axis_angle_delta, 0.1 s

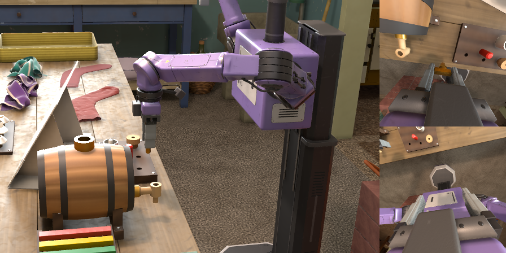R 290 -42 500, 0 0 -100, 0 -100 0, 94. L 499 271 165, 0 -1 -100, -3 -100 1, 42. Camera 777 1874 874, -22 -90 -38, -97 22 4

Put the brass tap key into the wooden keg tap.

right position: 0.0 0.0 0.0; rotation: -0.83 -0.53 -0.18 0.1
left position: 0.2 6.7 -0.4; rotation: 0.44 0.00 0.90 1.1; gripper: 3.3
